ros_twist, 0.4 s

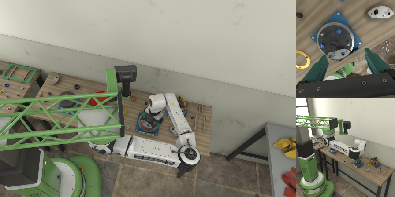R 607 195 122, 0 0 -100, 68 -74 0, 94. Base. Camera 374 -378 1313, 16 52 -84, 98 -15 10

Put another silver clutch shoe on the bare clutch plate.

twist: {linear: {x: 0.234, y: -0.054, z: -0.051}, angular: {x: 0.00, y: 0.00, z: -0.34}}
gripper: {position: 0.094}
cmd_vel: {linear: {x: 0.000, y: 0.000}, angular: {z: 0.000}}
